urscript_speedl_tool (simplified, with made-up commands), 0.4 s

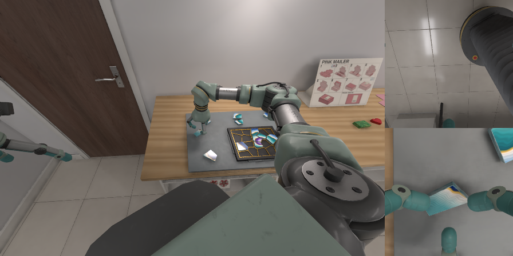R 43 562 493, 0 100 0, 97 0 -24, 44, tips 0 -30 133, 26 15 133, -26 15 133. L -379 294 124, 0 100 0, 86 0 52, 142, tips 0 82 147, 71 -41 147, -71 -41 147. Base. Head -31 48. Camera 610, 0 75 67, 100 0 0

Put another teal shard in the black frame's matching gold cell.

right: speedl(in_tool([0.001, -0.001, 0.047, 0.00, 0.00, 0.02]), a=5)
right: rq_move(175)
right: set_thumb([0.000, 0.000, 0.000])
right: set_index([0.000, 0.000, 0.000])
right: set_middle([0.000, 0.000, 0.000])
left: speedl(in_tool([0.000, 0.000, 0.000, 0.00, 0.00, 0.00]), a=5)
left: rq_move(0)
left: set_thumb([0.000, 0.000, 0.000])
left: set_index([0.000, 0.000, 0.000])
left: set_middle([0.000, 0.000, 0.000])
set_base([0.000, 0.000, 0.000])
set_head([0.00, 0.00])
